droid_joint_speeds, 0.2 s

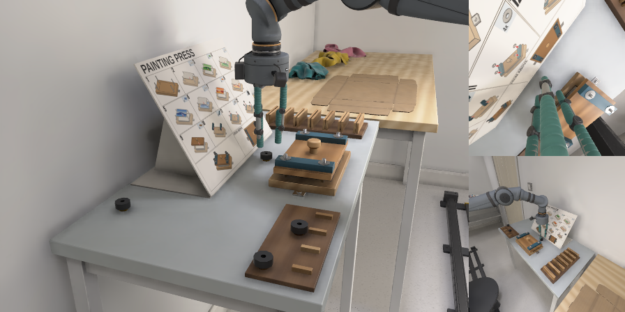R joints 20 1 68 42 -24 82 -34, 684 -239 57, 0 0 -100, -19 -98 0, 42. Torso joints 731. Base. Camera 386 721 416, 34 -86 -37, -93 -36 -2

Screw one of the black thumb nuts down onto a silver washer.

[0.06, -0.09, 0.02, 0.03, 0.02, -0.06, -0.57, 0.67, 0.000, 0.000, 0.000, 0.00]
